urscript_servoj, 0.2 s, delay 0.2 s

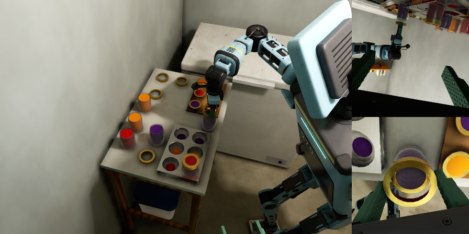R joints 128 76 -109 123 90 -84 -126, 394 -369 121, 0 0 -100, -12 -99 0, 70. L joints 115 72 -110 108 -6 51 76, 439 206 197, 2 -98 -20, 100 2 0, 100. Torso joints 430. Base. Camera 686 484 1054, -10 -66 -74, -99 14 1
servoj([2.2342, 1.3348, -1.8950, 2.1552, 1.5631, -1.4676, -2.2063]) # right
rq_move(93) # right
servoj([2.0118, 1.2613, -1.9242, 1.8891, -0.0979, 0.8854, 1.3194]) # left
rq_move(24) # left
set_torso([0.430])
set_base([0.000, 0.000, 0.0000])

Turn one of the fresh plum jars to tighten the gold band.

servoj([2.2052, 1.3370, -1.9055, 2.1543, 1.5368, -1.4404, -2.2044]) # right
rq_move(121) # right
